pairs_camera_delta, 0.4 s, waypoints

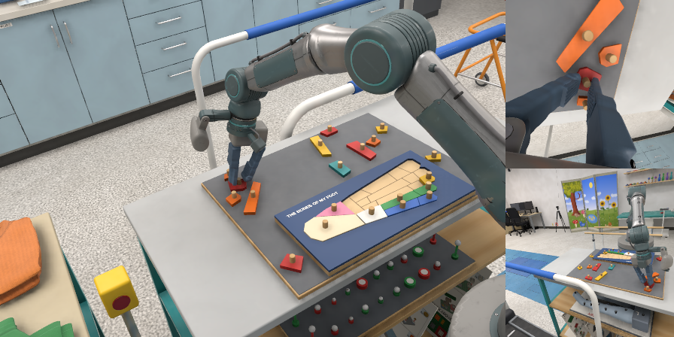R -42 24 1132, -12 85 52, -95 6 -32, 17. Base. Camera 1508, -11 -81 -58

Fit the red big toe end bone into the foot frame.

position x=+1 y=+2 z=+2 rotation rx=+0.3 ry=+0.3 rz=+0.1 grip=-7 | base forward=+0 left=+0 turn_left=+0.0
